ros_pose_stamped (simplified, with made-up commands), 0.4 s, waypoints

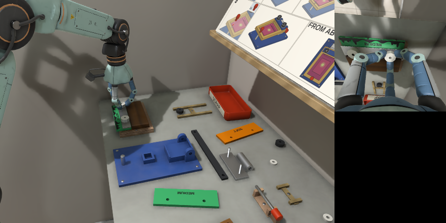R 440 211 50, 1 0 -100, 67 74 0, 20, tips 0 -18 146, 15 9 146, -16 9 146. Base. Camera 145 -558 523, 45 72 -53, 85 -53 0
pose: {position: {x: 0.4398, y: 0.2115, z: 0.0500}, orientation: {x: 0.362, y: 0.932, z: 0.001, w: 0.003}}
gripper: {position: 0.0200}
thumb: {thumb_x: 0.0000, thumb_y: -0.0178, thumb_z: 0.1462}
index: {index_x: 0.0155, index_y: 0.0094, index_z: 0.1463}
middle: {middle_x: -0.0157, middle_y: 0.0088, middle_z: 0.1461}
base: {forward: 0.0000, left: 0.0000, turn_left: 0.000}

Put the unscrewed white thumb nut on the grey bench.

pose: {position: {x: 0.4393, y: 0.2108, z: 0.0508}, orientation: {x: -0.060, y: 0.998, z: -0.002, w: 0.002}}
gripper: {position: 0.0054}
thumb: {thumb_x: 0.0000, thumb_y: -0.0057, thumb_z: 0.1403}
index: {index_x: 0.0005, index_y: -0.0016, index_z: 0.1383}
middle: {middle_x: 0.0008, middle_y: -0.0007, middle_z: 0.1371}
base: {forward: -0.0002, left: -0.0001, turn_left: 0.000}
